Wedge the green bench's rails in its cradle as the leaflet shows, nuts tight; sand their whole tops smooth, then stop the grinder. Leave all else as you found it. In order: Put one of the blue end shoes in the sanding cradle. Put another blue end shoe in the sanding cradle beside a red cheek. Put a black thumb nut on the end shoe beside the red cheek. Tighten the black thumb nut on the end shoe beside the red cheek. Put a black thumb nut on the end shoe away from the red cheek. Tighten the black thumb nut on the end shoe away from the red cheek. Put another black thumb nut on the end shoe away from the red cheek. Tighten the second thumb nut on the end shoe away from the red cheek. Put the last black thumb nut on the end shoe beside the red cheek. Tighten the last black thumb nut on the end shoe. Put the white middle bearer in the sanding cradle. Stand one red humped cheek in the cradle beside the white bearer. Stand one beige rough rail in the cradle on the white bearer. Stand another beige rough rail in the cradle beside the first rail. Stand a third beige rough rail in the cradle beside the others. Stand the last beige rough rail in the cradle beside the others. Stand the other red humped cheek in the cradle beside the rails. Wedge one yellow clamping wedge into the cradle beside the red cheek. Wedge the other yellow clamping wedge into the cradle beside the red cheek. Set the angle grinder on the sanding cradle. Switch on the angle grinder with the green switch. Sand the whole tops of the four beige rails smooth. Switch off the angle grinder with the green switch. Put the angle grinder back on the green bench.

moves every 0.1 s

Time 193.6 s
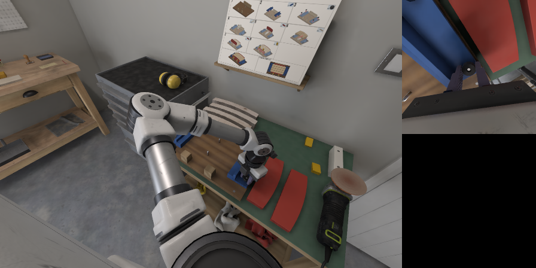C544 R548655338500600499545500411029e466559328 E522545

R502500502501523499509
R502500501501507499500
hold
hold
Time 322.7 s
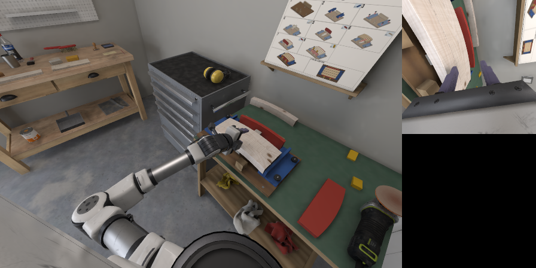C545 R548622374570542559532409526053e431608292 E522545

R532490517489500513500e529462558
R528510520489500513500e531468549
R520518516491500510500
R509510508
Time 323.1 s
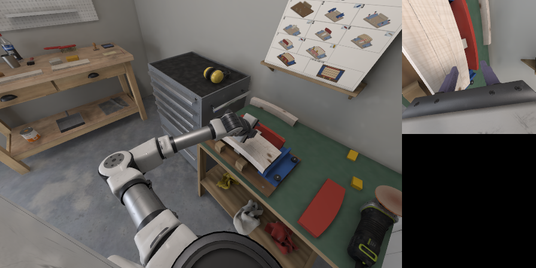C545 R560623382560562550548422539053e444594313 E522545

hold
hold
hold
R500501500
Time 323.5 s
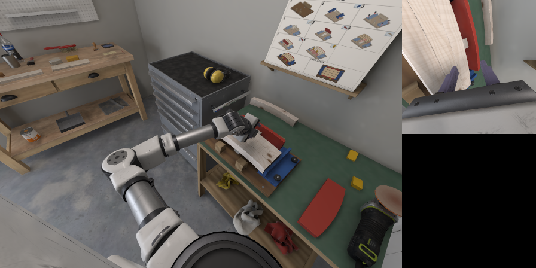C544 R561624382560563550549422540053e444594313 E522545

R500501500
R500501500
R500501500
R500501500
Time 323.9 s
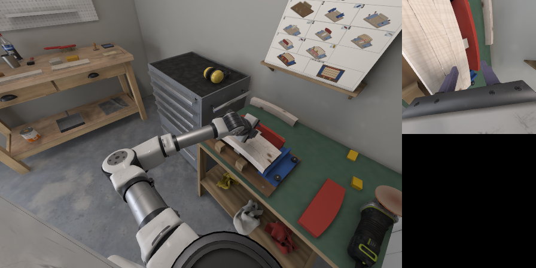C545 R561624382560563550548422540053e444594313 E522545

hold
hold
B501500500
B507502500
B518505500
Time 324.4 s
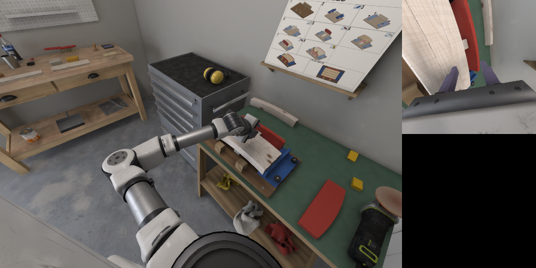C544 R561624382560562550548422539053e444595313 E522545

B531509500
B543513500
B552515500
B557516500
